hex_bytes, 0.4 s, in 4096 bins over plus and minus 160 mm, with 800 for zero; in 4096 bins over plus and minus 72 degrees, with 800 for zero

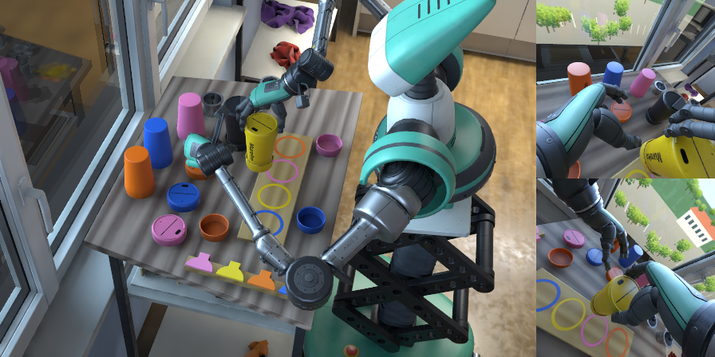R 44 1136 1252, -3 100 2, -99 -3 12, 74, tips 14 4 125, 24 92 126, 6 94 125, -11 43 56, -22 42 51. L -68 1178 1227, 42 63 66, 89 -15 -42, 80, tips 15 1 124, 24 -95 125, 6 -94 125, -10 -40 66, -22 -39 59. Base. Camera 1333, 4 72 69, 100 -5 0

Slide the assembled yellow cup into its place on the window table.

8C675A82480980E43C6418008008008008008008008008008008008008008008007693BF5C391F5646102A5800800800800800800800800800800800800800800800800800800
